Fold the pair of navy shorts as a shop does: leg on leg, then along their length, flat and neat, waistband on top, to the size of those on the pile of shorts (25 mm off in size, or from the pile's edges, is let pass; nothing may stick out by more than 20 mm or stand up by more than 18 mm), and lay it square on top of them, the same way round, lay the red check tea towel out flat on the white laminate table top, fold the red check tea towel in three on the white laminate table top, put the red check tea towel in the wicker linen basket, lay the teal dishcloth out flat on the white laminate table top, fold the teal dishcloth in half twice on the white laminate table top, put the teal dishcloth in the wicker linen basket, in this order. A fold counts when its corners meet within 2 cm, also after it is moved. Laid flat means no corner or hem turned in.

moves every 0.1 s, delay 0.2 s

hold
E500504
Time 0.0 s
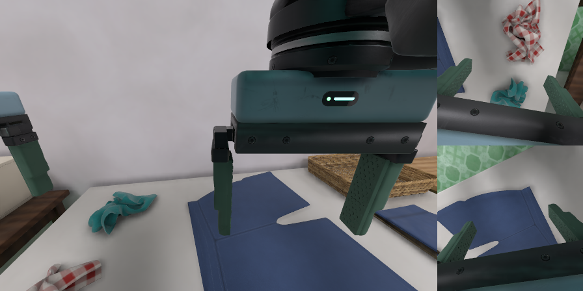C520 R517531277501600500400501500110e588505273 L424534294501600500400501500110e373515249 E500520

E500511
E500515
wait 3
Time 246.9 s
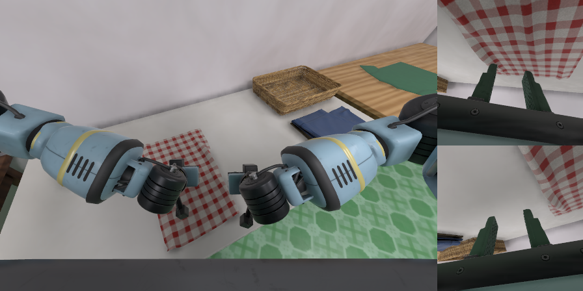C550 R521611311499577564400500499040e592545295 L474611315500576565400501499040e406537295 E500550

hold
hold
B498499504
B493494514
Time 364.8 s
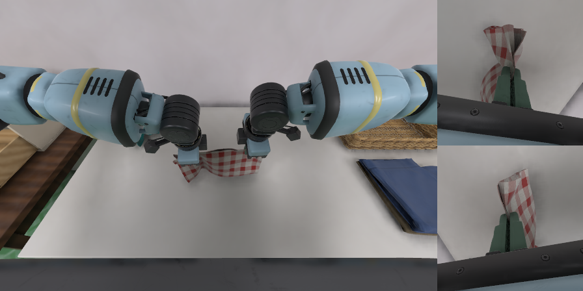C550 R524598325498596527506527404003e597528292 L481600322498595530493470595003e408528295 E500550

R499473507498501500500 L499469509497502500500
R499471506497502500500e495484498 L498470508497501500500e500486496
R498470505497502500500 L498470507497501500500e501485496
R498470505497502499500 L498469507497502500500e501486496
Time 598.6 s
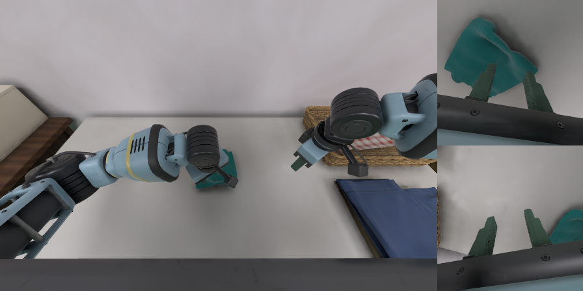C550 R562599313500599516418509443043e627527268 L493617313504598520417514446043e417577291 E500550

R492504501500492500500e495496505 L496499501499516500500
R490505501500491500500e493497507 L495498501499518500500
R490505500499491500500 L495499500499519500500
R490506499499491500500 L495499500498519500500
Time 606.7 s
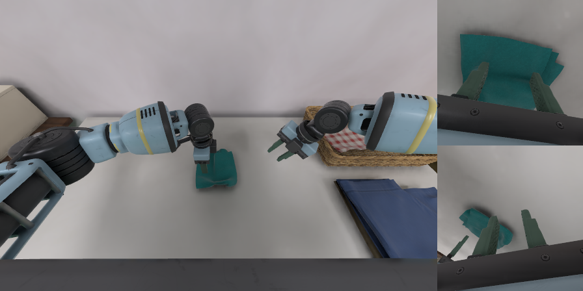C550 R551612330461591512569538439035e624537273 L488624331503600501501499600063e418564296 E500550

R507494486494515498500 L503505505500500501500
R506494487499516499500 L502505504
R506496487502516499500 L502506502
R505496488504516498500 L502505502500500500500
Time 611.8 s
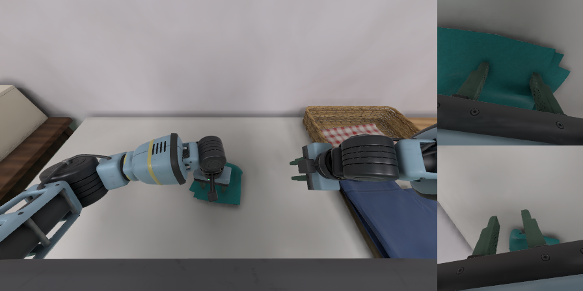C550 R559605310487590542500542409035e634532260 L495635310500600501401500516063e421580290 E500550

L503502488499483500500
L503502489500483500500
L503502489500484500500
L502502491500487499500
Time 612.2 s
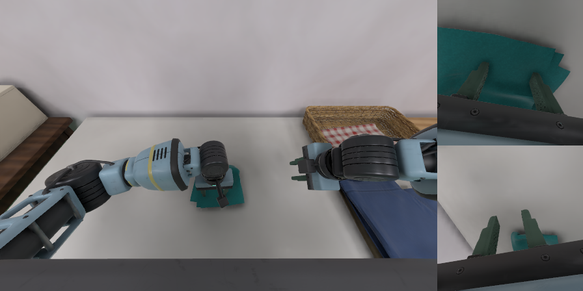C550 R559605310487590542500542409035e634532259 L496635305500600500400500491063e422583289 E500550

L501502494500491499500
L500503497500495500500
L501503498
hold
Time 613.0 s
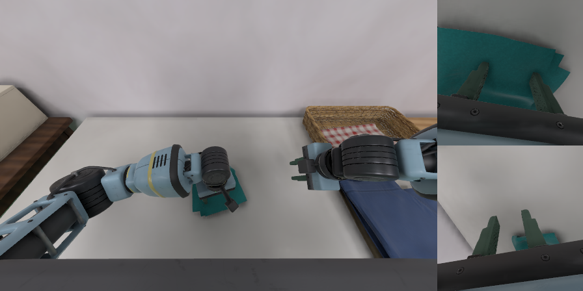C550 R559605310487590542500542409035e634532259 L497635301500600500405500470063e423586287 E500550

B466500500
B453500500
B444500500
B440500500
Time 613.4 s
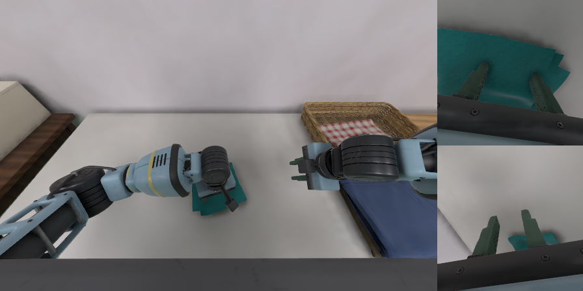C550 R559606310487590542500542409035e634532261 L497635301500600500405500470063e422586289 E500550

B440500500
B445500500
B452500500
B463500500
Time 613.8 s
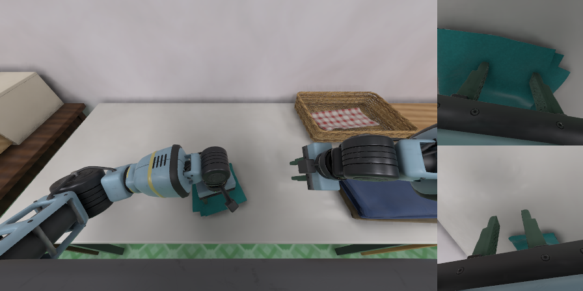C550 R559605310487590542500542409035e634532263 L497635301500600500405500470063e422586290 E500550

B477500500
B491500500
hold
hold
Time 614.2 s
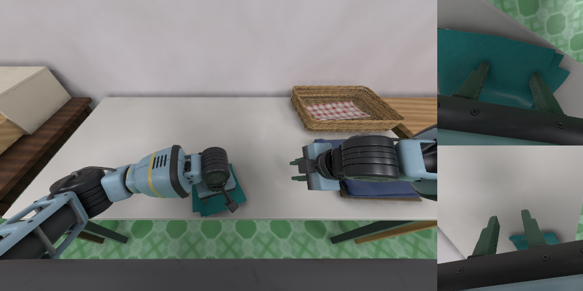C549 R559605311487590542500543410035e634533261 L497635301500600501404500470063e422587288 E500550

hold
hold
hold
hold
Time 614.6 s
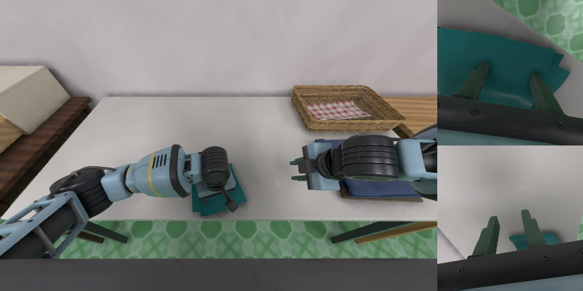C550 R559605310487590542500542409035e634532260 L497635301500600500405500470063e422586287 E500550

L500500498
L500500495
L500501491
L500501489
L500501488
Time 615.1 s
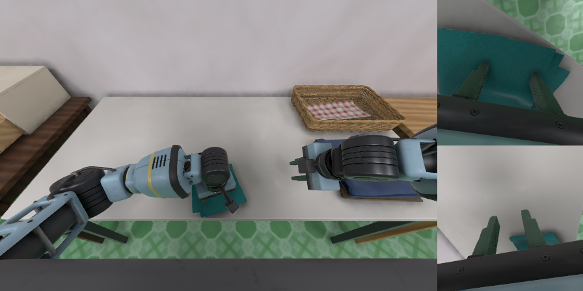C550 R559605310487590542500542409035e634532259 L497635300500600500404500470063e422587287 E500550

L500501488
L500501488
L500501488
L500501490
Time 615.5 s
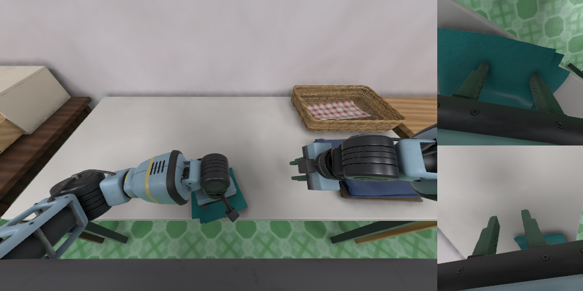C550 R559605310487590542500542409035e634532259 L497635295500600500404500470063e422588286 E500550

L500501493
hold
L500501499
hold
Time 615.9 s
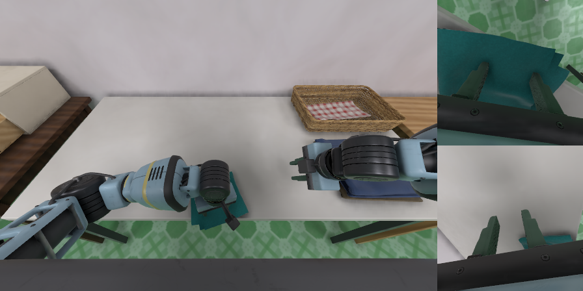C550 R559605310487590542500542409035e634532259 L497635291500600500404500470063e422589285 E500550

hold
L500493500500500500490
L499484500500500500490e499486509
L496477503500502500480e495475515
L493476505500505501500e493470516
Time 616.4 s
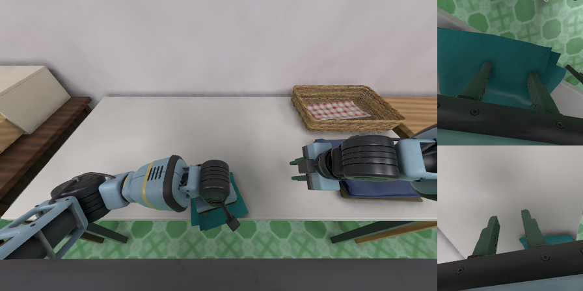C550 R559605310487590542500542409035e634532259 L497633290500600500404500470053e422589285 E500550

L492482505500510501500e492472513
L491489505500514501500e492479509
L489492506500517502500
L488491508500517502500
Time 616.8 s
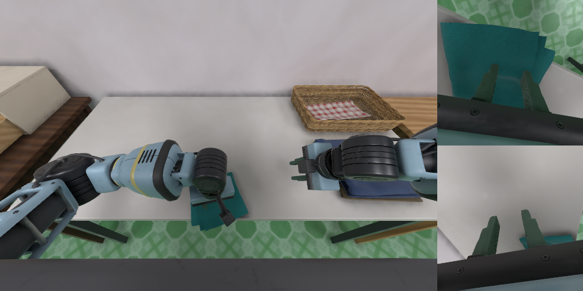C550 R559605310487590542500542409035e634532260 L494624292499600501402499481035e419578291 E500550

L486490509500517502500
L486491509500517502500
L486491508500517502500
L486491508500517503500
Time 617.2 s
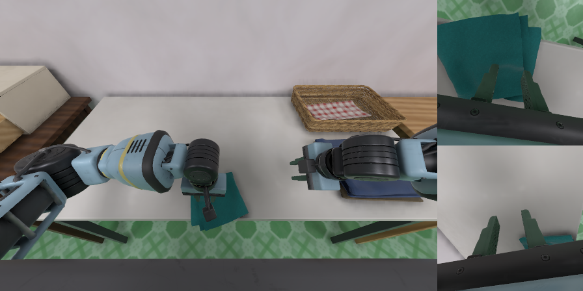C550 R559605310487590542500542409035e634532259 L489620295497600502400497507035e415572293 E500550

L487492507500517503500
L487493507500517502500
L486493507500517502500
L486494507500517502500
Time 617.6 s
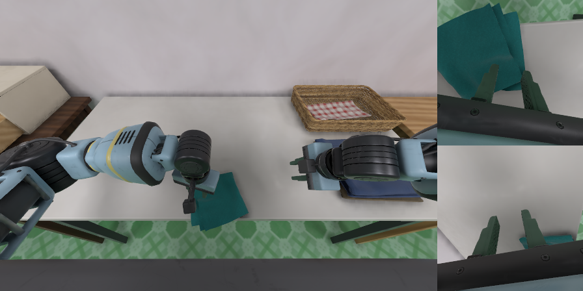C550 R559605310487590542500542409035e634532259 L483616299494600503406493532035e411567293 E500550

L486496506502517503500
L486497506504516504500e491488499
L486497507506515505500
L486497507507515505500
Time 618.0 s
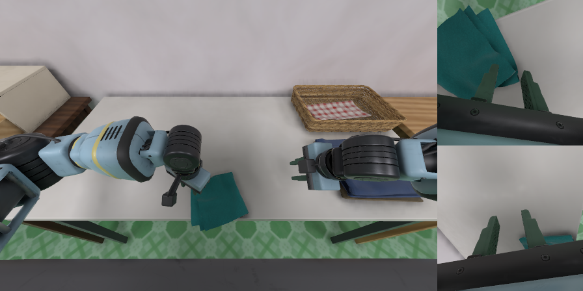C550 R559605310487590542500542409035e634532259 L477614302491599507417489555035e406563292 E500550

L485498506507515505500
L485499505506515505500
L485500505506515505500
L486500505507516505500
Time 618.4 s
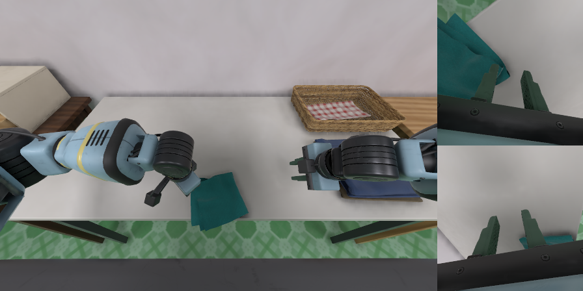C550 R559606310487590542500542409035e634532260 L471613304487597520433477570035e402559292 E500550

L486499505507516504500
L486500504506515504500
L486500505506515505500
L486500505507515505500
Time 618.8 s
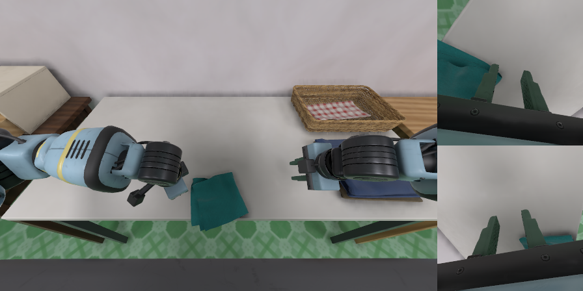C550 R559605310487590542500542409035e634532259 L464613307487594532453466581035e396557289 E500550

L486500505507515505500
L488500504506515505500
L490499503505512504500
L492500503504508502500
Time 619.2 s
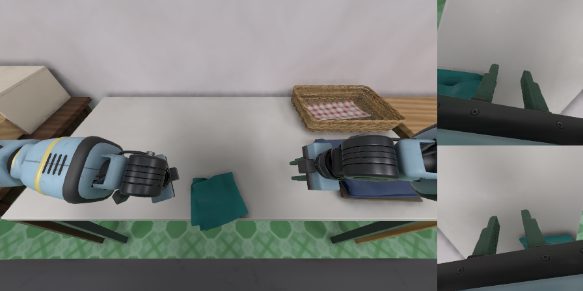C550 R559605310487590542500542409035e634532259 L459613308489590543472456585035e389555285 E500550

L496500502502504501500
hold
hold
L500500500500500500500
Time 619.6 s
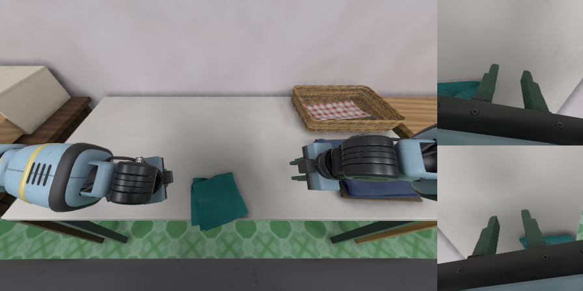C550 R559605310487590542500542409035e634532260 L456613310492587549486450585035e385554282 E500550

hold
B491500500
B476499500
B460499500
B450499500
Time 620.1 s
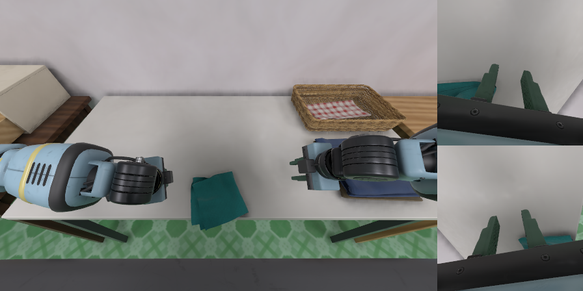C550 R559606310487590541500542409035e634532259 L456613309492587549486450586035e385553282 E500550

B447499499
B452499499
B462499500
B478499500
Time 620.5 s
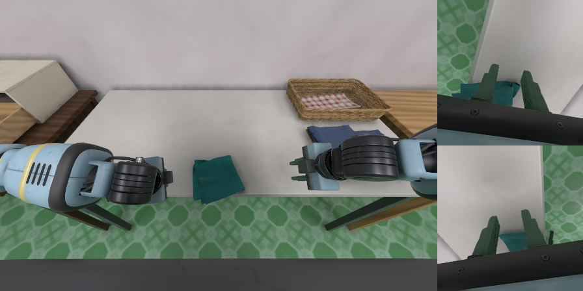C550 R559605311487590542500542409035e634533260 L456613310492586550486450585035e385554283 E500550

L500501502
hold
hold
hold
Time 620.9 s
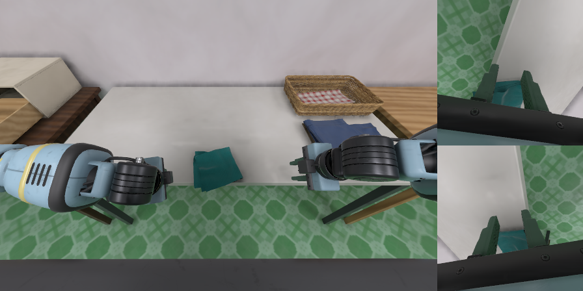C549 R559605311487590542500543410035e634533261 L456613310492586550486449585035e385554283 E500550

hold
hold
hold
R492502499503500499492 L499502500502502500495
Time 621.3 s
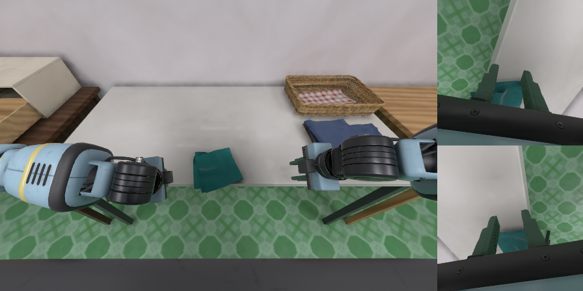C550 R559605310487590542500542409035e634533260 L456613310492586550486450585035e385554283 E500550

R484505497506499498500 L499503498504505500500
R475508496510498497493 L497505497505507500500
R469510495512498497500 L496507497507509500500
R465511494513498497500 L497507496508510501500
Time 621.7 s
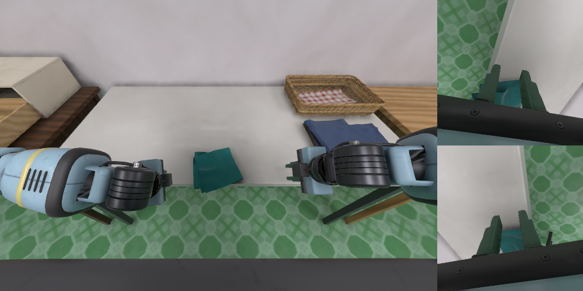C550 R554607310488587547501548412024e632533263 L456614309494585553490447584030e384554281 E500550

R464510494514498497500e461520540 L497507495508510501500
R464510494513498497500e456520539 L498507496507509500500
R465511493512498498500 L498508496507509500500
R465513492513497499500 L499508497507508500500
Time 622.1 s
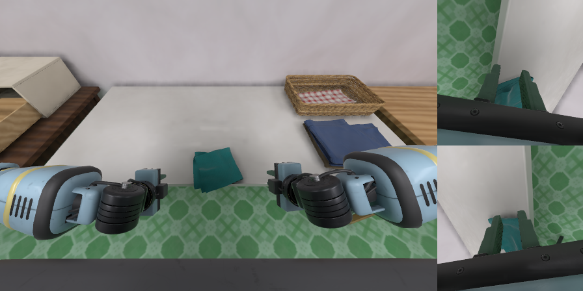C550 R539611307490577563507564423024e618540279 L454617307502578563502437578030e379556277 E500550

R466514491513497501500 L500507497507508499500
R467514490512498502500e455533516 L501507497506507498500
R467515489511498502500e454531512 L501506498506506498500
R467515489511498502500 L501507498506506499500
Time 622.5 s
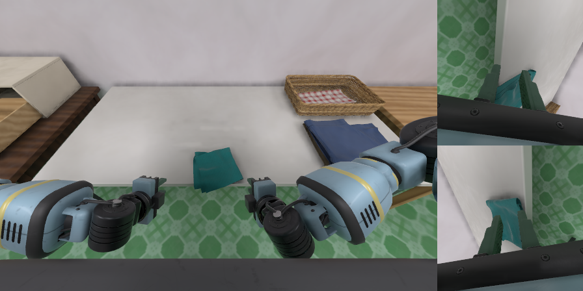C550 R524617304488564576509577436024e599553291 L454620306510571570510430570030e375559271 E500550

R467515489511498502500 L501507498506506499500
R467515489511498502500 L501507498506506499500
R468515489510498502500e468538490 L501507498506506499500
R470514491510498502500e478541484 L501507497507507498500
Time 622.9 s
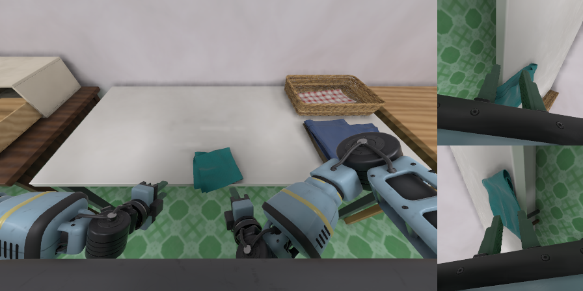C550 R510623299484550585508586450024e580567295 L454623305518564574514423563030e372562267 E500550

R472513494510498501500e483540481 L502507498507507498500
R471514500508499501500e486535480 L502508499508506498500
R471517506506500501500e488532480 L503510500508505497500
R475514508504500501500e491525482 L503509499507504497500
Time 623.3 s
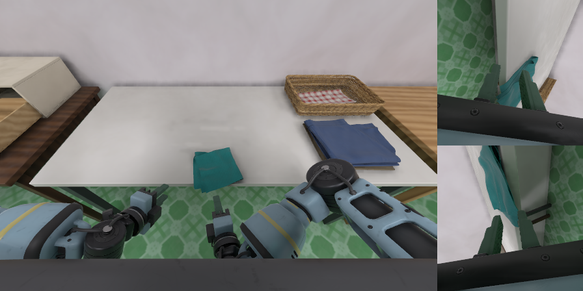C550 R497629296481537591508593464024e568583289 L455626304527556579518417553030e370564263 E500550

R483511507503499501500e495518486 L502507499505503498500
R491505504e499508493 L501503500503502499500
hold
R500500500500500500500
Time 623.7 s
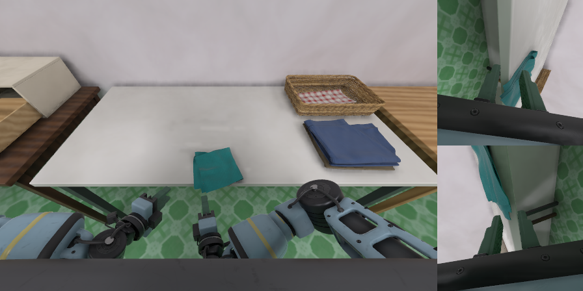C550 R488635299481531593506595470024e564595281 L456629304533547582518412544030e370568260 E500550

L500500500
R500500501
R499500503
R498501506
R498502509
R497503512
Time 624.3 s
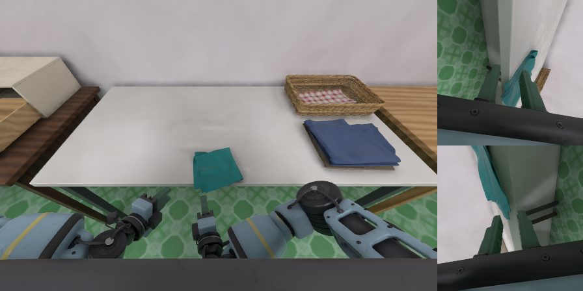C550 R487635300481531593506595470024e564595281 L456629304534547582518412543030e370568260 E500550

R497504513
R497504512
R497503512
R498503513
